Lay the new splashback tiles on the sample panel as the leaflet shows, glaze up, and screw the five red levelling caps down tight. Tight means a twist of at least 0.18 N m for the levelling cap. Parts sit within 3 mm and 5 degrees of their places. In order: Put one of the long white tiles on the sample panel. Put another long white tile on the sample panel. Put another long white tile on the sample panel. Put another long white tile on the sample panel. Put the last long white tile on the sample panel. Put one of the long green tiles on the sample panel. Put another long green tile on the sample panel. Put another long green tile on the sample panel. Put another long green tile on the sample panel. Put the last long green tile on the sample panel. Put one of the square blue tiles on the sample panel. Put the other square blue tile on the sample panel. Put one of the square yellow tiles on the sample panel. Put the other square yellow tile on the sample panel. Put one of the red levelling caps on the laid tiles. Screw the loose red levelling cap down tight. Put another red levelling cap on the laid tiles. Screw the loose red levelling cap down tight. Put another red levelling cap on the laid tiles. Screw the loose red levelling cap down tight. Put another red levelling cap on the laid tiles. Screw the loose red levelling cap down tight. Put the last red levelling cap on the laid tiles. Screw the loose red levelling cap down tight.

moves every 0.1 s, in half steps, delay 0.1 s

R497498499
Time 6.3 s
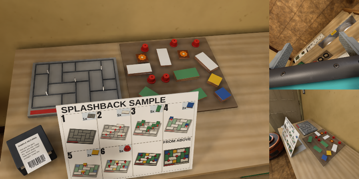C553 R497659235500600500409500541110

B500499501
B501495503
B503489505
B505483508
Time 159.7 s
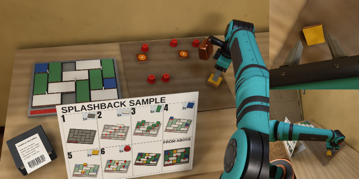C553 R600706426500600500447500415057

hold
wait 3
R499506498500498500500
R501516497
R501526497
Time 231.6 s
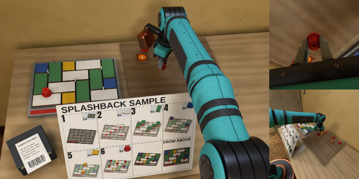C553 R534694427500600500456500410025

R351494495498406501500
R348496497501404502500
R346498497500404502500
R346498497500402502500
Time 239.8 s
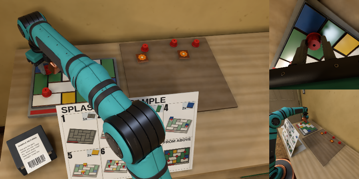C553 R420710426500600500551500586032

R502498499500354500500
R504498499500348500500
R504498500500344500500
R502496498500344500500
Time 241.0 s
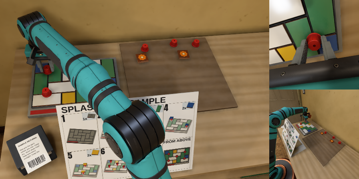C553 R420710426501600500405501468032

R503498499499342502500
R503498500499344502500
R502496499500344500500
R502496499500344500500
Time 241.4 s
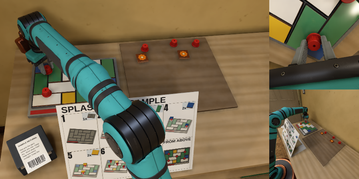C553 R420710426500600500460500408032

R502496499500344500500
R502496500500344500500
R502496500500344500500
R503496499500344500500
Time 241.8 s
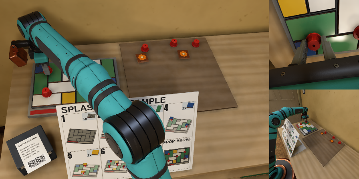C553 R420710426500600500541500409032

R503496499500344500500
R501498499500344500500
R502498499500344500500
R502498499500344500500
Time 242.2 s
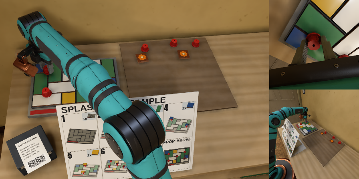C553 R420710426500600500595500469032

R502496500500350500500
R502496498500390500500
R502496498500434500500
hold
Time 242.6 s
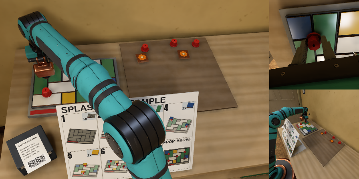C553 R420710426499600500591500541032

R503496499500490500484
hold
hold
hold
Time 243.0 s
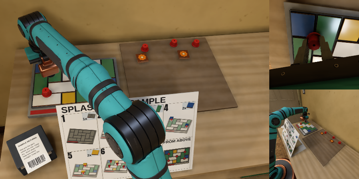C553 R420710426500600500588500547024

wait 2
R503498499500548500500
R503498499500594500500
R503498499500632500500
R503498499500648500500
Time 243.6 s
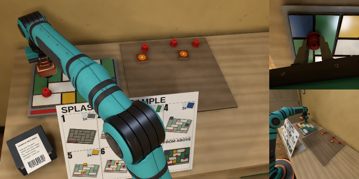C553 R420710426500600500598500522024

R502498498500654500500
R502498498500656500500
R504498499500656500500
R504498498500656500500
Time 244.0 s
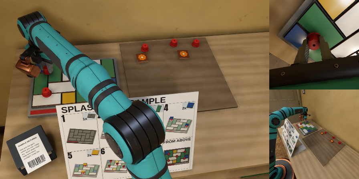C553 R420710426500600500583500444024

R504498499500656500500
R504498498498656499500
R504498497498656499500
R504498499500656500500
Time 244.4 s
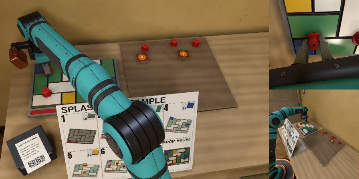C553 R420710426500600500515500401024

R504498498500656500500
R504498497500656500500
R504498499500656500500
R503498498500658500500
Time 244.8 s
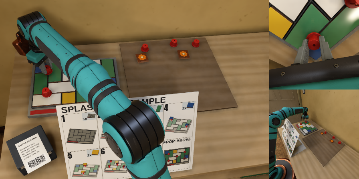C553 R420710426500600500437500422024

R503498497500658500500
R504498498500658500500
R503498497500656500500
R502498498500656500500
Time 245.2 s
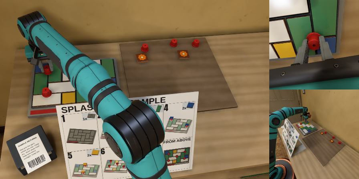C553 R420710426500600500400500495024

R504498498500656500500
R503498497500656500500
R504498498500656500500
R503498497500656500500
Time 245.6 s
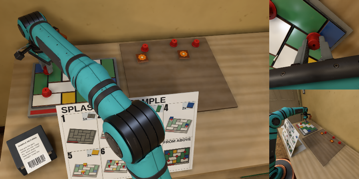C553 R420710426500600500429500571024

R503498497500656500500
R503498499500656500500
R502498499500656500500
R502498498500650500500
